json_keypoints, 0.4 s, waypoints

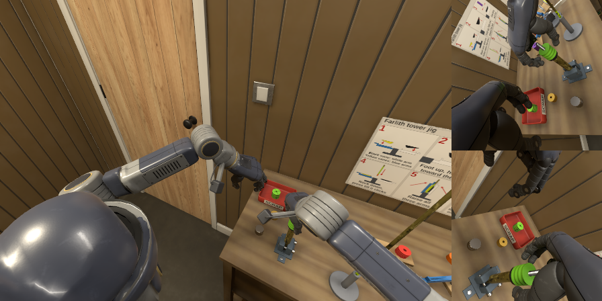R 475 84 171, 10 -15 -98, 82 57 0, 45, tips 15 16 124, 23 76 125, 6 76 125, -10 41 62, -22 39 56. L 473 249 211, 21 15 -97, -59 81 0, 45, tips 15 -17 124, 24 -77 125, 6 -77 125, -10 -40 66, -22 -39 59. Base. Camera 102 54 692, 62 47 -63, 60 -80 0
{"right": {"points": [463.0, 101.2, 289.1, 448.6, 65.1, 171.0, 501.8, 102.2, 171.0], "thumb": [14.8, 16.3, 123.9], "index": [23.2, 76.1, 125.4], "middle": [6.4, 76.2, 124.9], "ring": [-10.2, 41.1, 61.5], "little": [-21.5, 38.7, 56.1]}, "left": {"points": [448.4, 231.5, 327.0, 454.0, 275.8, 211.0, 492.2, 223.2, 211.0], "thumb": [14.9, -16.7, 124.4], "index": [23.9, -77.0, 125.2], "middle": [6.4, -76.5, 125.1], "ring": [-9.7, -40.4, 66.1], "little": [-21.7, -39.3, 59.3]}, "base": [0.0, 0.0, 0.000]}

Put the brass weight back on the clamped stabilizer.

{"right": {"points": [462.1, 99.4, 336.9, 447.8, 63.4, 218.8, 500.8, 100.4, 218.8], "thumb": [14.7, 17.2, 124.0], "index": [23.2, 76.0, 125.4], "middle": [6.4, 76.3, 124.9], "ring": [-10.1, 39.8, 66.3], "little": [-21.4, 38.7, 59.6]}, "left": {"points": [468.2, 211.5, 290.6, 478.0, 255.7, 174.9, 512.8, 201.1, 175.1], "thumb": [14.8, -17.0, 124.4], "index": [23.9, -77.1, 125.2], "middle": [6.5, -76.4, 125.1], "ring": [-9.7, -40.4, 65.5], "little": [-21.6, -39.3, 59.4]}}
